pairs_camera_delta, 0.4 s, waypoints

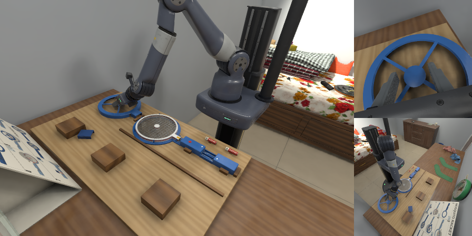R -279 -77 923, -66 21 72, 61 -42 67, 56. Camera 528, 6 -82 -57

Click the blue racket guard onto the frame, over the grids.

position x=+0 y=+0 z=+0 rotation rx=+0.1 ry=+0.0 rz=+0.0 grip=-54
